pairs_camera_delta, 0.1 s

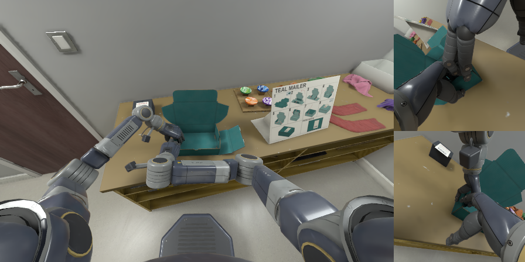R -125 121 601, -1 50 86, -3 -86 50, 96, tips 15 -13 123, 21 106 124, 4 112 122, -13 107 122, -28 104 102. L -114 69 701, 0 63 78, -100 0 0, 11, tips 14 -33 123, 21 -59 124, 4 -59 121, -12 -60 121, -28 -62 109. Base. Head -1 51. Camera 1418, 0 -63 -77

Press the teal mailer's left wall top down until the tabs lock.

R: position x=+3 y=+19 z=+19 rotation rx=-5.9 ry=+0.5 rz=-0.7 thumb thumb_x=+0 thumb_y=+1 thumb_z=+0 index index_x=+0 index_y=+0 index_z=+1 middle middle_x=+1 middle_y=-9 middle_z=+7 ring ring_x=+0 ring_y=+0 ring_z=+0 little little_x=+0 little_y=+0 little_z=+0 | L: position x=+1 y=+5 z=+6 rotation rx=-0.6 ry=+0.2 rz=+0.2 grip=-11 thumb thumb_x=+2 thumb_y=-15 thumb_z=-4 index index_x=+0 index_y=+6 index_z=-2 middle middle_x=+0 middle_y=+5 middle_z=-2 ring ring_x=+0 ring_y=+1 ring_z=+0 little little_x=+0 little_y=+1 little_z=+0 | base forward=+0 left=+0 turn_left=+0.0
